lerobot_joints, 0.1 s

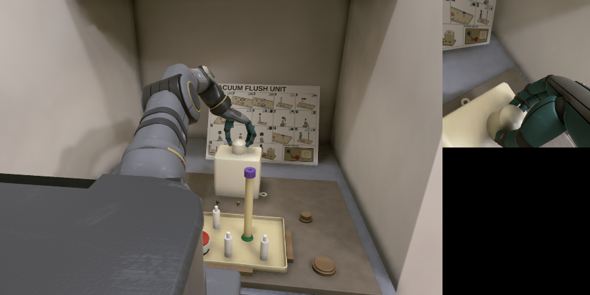R joints -11 68 -21 34 -18 75 87, 656 -55 173, 0 0 -100, 20 -98 0, 35, tips 13 16 104, 18 63 105, 3 64 105. Torso joints 574. Base. Camera -224 -122 541, 91 12 -40, 13 -99 0
{"j1.pos": -11.2, "j2.pos": 67.8, "j3.pos": -20.8, "j4.pos": 34.4, "j5.pos": -18.3, "j6.pos": 74.5, "j7.pos": 86.6, "grip.pos": 43, "thumb_x.pos": 13.1, "thumb_y.pos": 16.3, "thumb_z.pos": 104.3, "index_x.pos": 17.9, "index_y.pos": 63.3, "index_z.pos": 105.3, "middle_x.pos": 3.0, "middle_y.pos": 64.4, "middle_z.pos": 105.4, "t1.pos": 573.9, "forward.pos": 0.0, "left.pos": 0.0, "turn_left.pos": 0.0}

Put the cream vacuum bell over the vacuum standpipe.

{"j1.pos": -11.3, "j2.pos": 67.6, "j3.pos": -20.8, "j4.pos": 34.7, "j5.pos": -18.3, "j6.pos": 74.5, "j7.pos": 86.6, "grip.pos": 24, "thumb_x.pos": 14.1, "thumb_y.pos": 36.4, "thumb_z.pos": 99.3, "index_x.pos": 16.9, "index_y.pos": 50.3, "index_z.pos": 102.3, "middle_x.pos": 4.0, "middle_y.pos": 55.4, "middle_z.pos": 103.4, "t1.pos": 573.8, "forward.pos": 0.0, "left.pos": 0.0, "turn_left.pos": 0.0}
